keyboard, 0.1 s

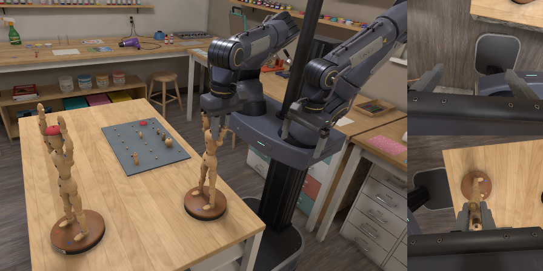R 73 399 669, 3 100 -3, -86 1 -51, 17. L 327 441 709, 0 100 0, -58 0 81, 110. Base. Camera 707, 4 52 85, 100 -7 0

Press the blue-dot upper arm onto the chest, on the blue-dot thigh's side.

R> f1 x17
